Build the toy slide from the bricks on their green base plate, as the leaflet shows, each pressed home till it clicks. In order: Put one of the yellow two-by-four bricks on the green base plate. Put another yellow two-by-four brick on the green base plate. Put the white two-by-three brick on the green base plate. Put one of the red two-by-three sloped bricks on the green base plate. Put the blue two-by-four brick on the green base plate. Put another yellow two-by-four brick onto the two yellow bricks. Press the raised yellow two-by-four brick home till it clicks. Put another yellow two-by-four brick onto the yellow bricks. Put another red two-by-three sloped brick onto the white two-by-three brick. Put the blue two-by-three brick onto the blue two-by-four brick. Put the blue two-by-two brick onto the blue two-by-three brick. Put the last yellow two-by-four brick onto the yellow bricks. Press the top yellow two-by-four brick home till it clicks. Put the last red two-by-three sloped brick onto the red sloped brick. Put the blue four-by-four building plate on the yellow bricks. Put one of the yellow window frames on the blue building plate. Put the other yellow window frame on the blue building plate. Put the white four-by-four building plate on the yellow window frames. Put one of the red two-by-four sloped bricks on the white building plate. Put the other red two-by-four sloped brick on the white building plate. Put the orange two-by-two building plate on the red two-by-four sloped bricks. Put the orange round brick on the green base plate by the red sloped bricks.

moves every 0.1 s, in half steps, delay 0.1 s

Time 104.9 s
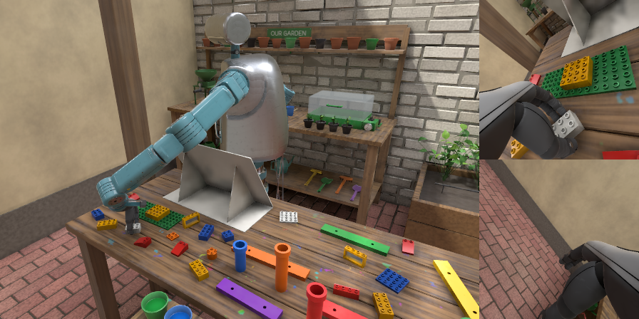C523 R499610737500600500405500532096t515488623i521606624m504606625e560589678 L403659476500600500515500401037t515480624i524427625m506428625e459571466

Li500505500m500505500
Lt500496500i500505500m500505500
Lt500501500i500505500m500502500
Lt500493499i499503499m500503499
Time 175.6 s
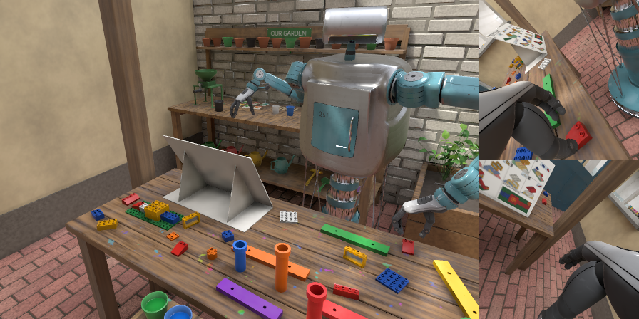C523 R503610657500600500409500458096t515488623i521606624m504606625e588589658 L628649446500600500590500457044t515482624i523424625m506424625e695551452

L500542500
L502534499
L502524499
L500512500
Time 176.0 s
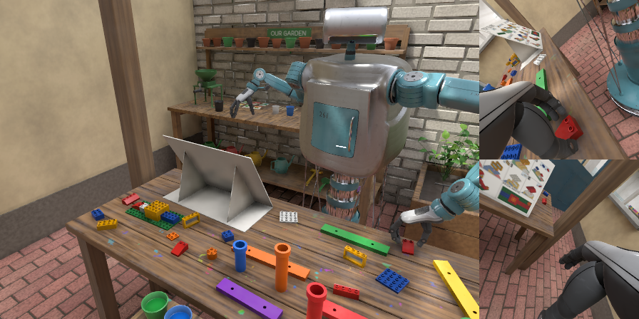C523 R503610657500600500409500458096t515488623i521606624m504606625e588589658 L628657446500600500590500457044t515482624i523424625m506424625e691554448

hold
hold
L501500502t500497500i500503500m500502500
Lt500494500i500505500m500504500
Li500505500m500504500
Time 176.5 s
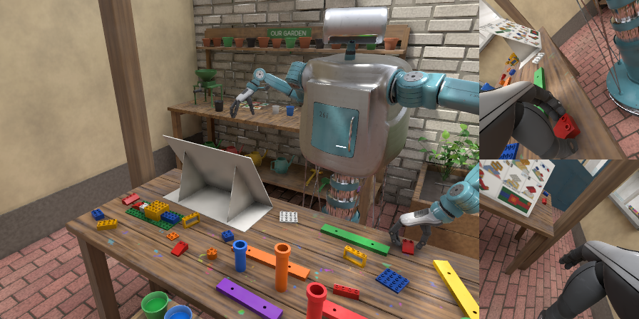C523 R503610657500600500409500458096t515488623i521606624m504606625e588589658 L628659446500600500590500457041t515481624i523425625m506425625e690555447

Lt500496500i500505500m500504500
Lt500497500i500505500m500504500
Lt500497500i500505500m500504500
Lt500496500i500505500m500504500
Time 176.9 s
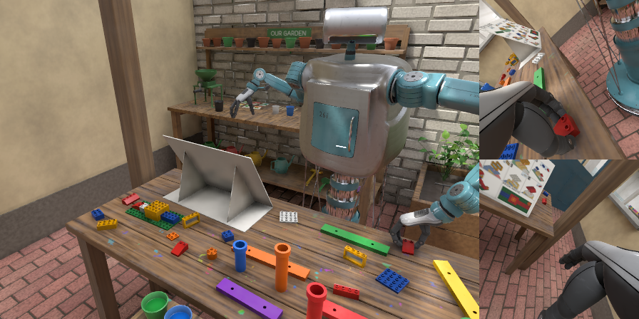C523 R503610657500600500409500458096t515488623i521606624m504606625e588589658 L628659446500600500590500457030t515476624i523431626m506430625e690555447

Lt500501500i501500500m500504500
Lt500493498i500504498m500502499
Lt502477493i499511496m500509496
Lt504464486i497518494m499515493
Lt504462484i497519494m499517493
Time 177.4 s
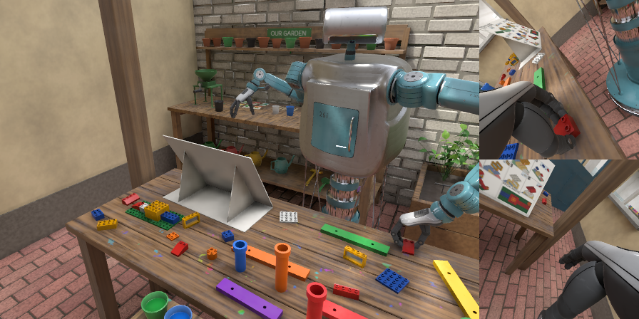C523 R503610657500600500409500458096t515488623i521606624m504606625e588589658 L628659446500600500590500457027t515475624i524433625m506433625e690555447

L500498500i497520493
L500480500
L500458500
L500438500
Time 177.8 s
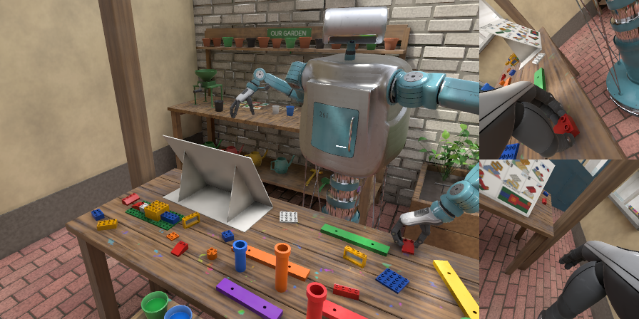C523 R503610657500600500409500458096t515488623i521606624m504606625e588589658 L628657446500600500590500457025t515473624i523433625m506433625e691554448

L498428501
L499424498
L500426500
L500432500
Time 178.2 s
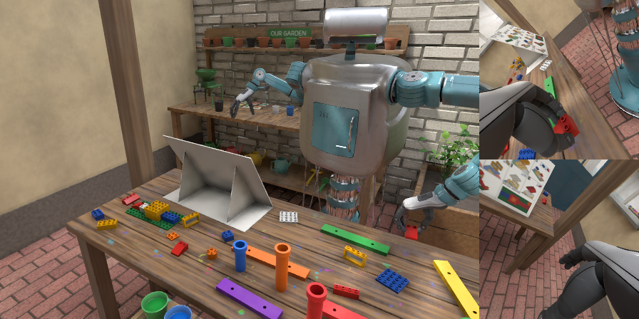C523 R503610657500600500409500458096t515488623i521606624m504606625e588589658 L628643446500600500590500457025t515473624i523433625m506433625e697548454

L500444500
L498468501
L498488501
hold
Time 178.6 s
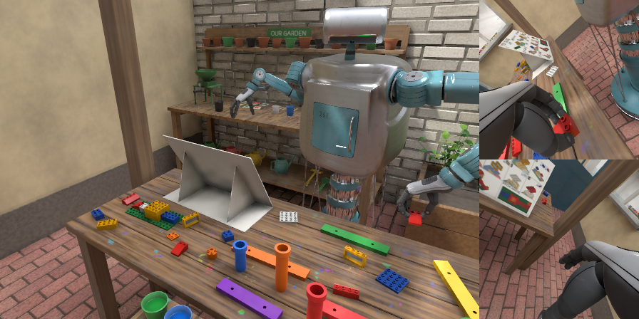C523 R503610657500600500409500458096t515488623i521606624m504606625e588589658 L628632446500600500590500457025t515473624i523433625m506433625e701544459

hold
hold
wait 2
L497502499
hold
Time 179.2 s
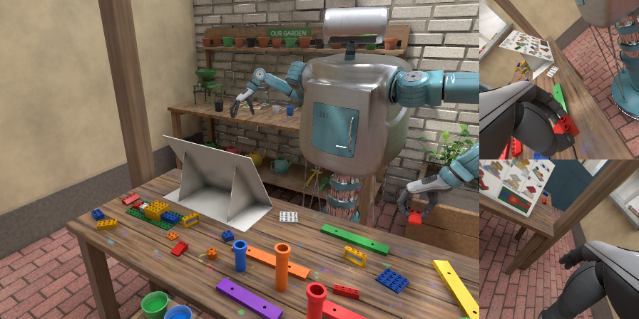C523 R503610657500600500409500458096t515488623i521606624m504606625e588589658 L628631446500600500590500457025t515473624i523433625m506433625e701544459

L499500498
hold
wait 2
B502499497
B507496489
